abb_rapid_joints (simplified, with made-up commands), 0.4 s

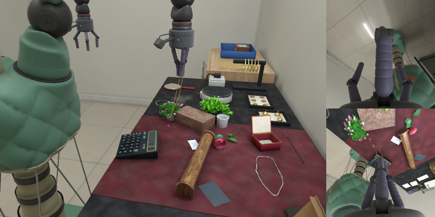R joints 63 -3 12 120 -16 33 -43, 190 -541 239, 0 -1 -100, -13 -99 1, 2. L joints -20 41 10 88 -25 50 38, 544 -2 234, 0 0 -100, 0 -100 0, 102. Torso joints 267. Camera -617 -648 477, 89 19 -42, 21 -98 0
T_ROB_R: MoveAbsJ [63.5,-2.7,12.4,119.7,-16.4,32.9,-43.5], v10, fine, tool0;
T_ROB_R: g_MoveTo 2.2;
T_ROB_L: MoveAbsJ [-20.2,41.3,10.5,88.2,-24.9,50.0,38.0], v10, fine, tool0;
T_ROB_L: g_MoveTo 102.0;
Set_torso [267.3];

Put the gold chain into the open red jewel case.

T_ROB_R: MoveAbsJ [65.2,-3.8,6.0,111.6,-11.0,48.0,-43.3], v300, fine, tool0;
T_ROB_R: g_MoveTo 0.0;
T_ROB_L: MoveAbsJ [-20.3,41.3,10.5,88.1,-24.9,50.0,38.0], v10, fine, tool0;
